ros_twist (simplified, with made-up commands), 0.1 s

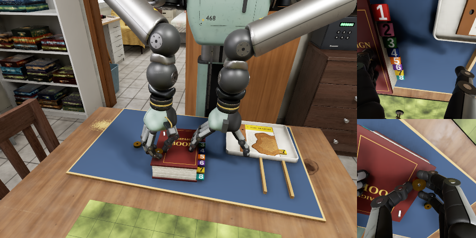R 544 -166 87, 5 -7 -100, 59 -80 8, 22, tips 0 -16 143, 23 10 144, 0 24 147, -23 9 144. L 496 9 72, 0 -6 -100, 3 100 -6, 126, tips 0 85 139, 23 -83 141, 0 -83 141, -23 -83 141. Base. Camera 1013 -24 506, -83 -15 -54, -17 99 -1

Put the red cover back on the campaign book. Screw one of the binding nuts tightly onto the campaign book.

right_twist: {linear: {x: 0.007, y: 0.006, z: 0.000}, angular: {x: 0.02, y: 0.02, z: -2.08}}
right_gripper: {position: 0.004}
right_thumb: {thumb_x: 0.000, thumb_y: 0.000, thumb_z: 0.000}
right_index: {index_x: 0.000, index_y: 0.000, index_z: 0.000}
right_middle: {middle_x: 0.000, middle_y: -0.016, middle_z: -0.010}
right_ring: {ring_x: 0.000, ring_y: 0.000, ring_z: 0.000}
left_twist: {linear: {x: 0.000, y: 0.000, z: 0.000}, angular: {x: 0.00, y: 0.00, z: 0.00}}
left_gripper: {position: 0.126}
left_thumb: {thumb_x: 0.000, thumb_y: 0.000, thumb_z: 0.000}
left_index: {index_x: 0.000, index_y: 0.000, index_z: 0.000}
left_middle: {middle_x: 0.000, middle_y: 0.000, middle_z: 0.000}
left_ring: {ring_x: 0.000, ring_y: 0.000, ring_z: 0.000}
cmd_vel: {linear: {x: 0.000, y: 0.000}, angular: {z: 0.00}}
